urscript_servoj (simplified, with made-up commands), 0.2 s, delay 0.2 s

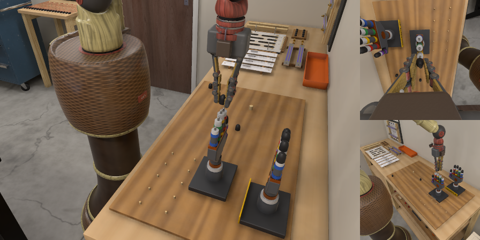R joints 18 15 30 85 0 49 68, 595 -183 315, 0 0 -100, -100 -7 0, 18. Torso joints 416. Base. Camera 783 -795 693, -37 72 -58, 89 46 0
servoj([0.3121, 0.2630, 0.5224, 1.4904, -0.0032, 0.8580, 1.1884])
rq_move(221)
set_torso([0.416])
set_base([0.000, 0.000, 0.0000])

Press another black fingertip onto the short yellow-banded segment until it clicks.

servoj([0.3155, 0.2634, 0.5224, 1.4912, -0.0097, 0.8602, 1.1934])
rq_move(226)
set_base([0.000, 0.000, -0.0003])
